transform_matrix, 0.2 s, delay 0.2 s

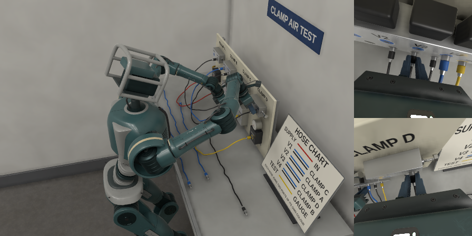R 580 50 266, 49 -1 -87, 0 -100 1, 13. L 578 358 84, 50 1 -87, 0 -100 -1, 13. Base. Camera -59 -1251 1228, 16 80 -58, 97 -23 -4
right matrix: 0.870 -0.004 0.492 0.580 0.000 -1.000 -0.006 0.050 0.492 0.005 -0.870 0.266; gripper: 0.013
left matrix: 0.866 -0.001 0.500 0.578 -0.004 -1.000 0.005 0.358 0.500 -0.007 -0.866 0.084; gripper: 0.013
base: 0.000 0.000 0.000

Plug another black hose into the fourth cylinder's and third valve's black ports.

right matrix: 0.862 -0.001 0.507 0.590 -0.002 -1.000 0.000 0.049 0.507 -0.001 -0.862 0.265; gripper: 0.000
left matrix: 0.880 0.001 0.475 0.586 -0.002 -1.000 0.005 0.357 0.475 -0.005 -0.880 0.087; gripper: 0.000
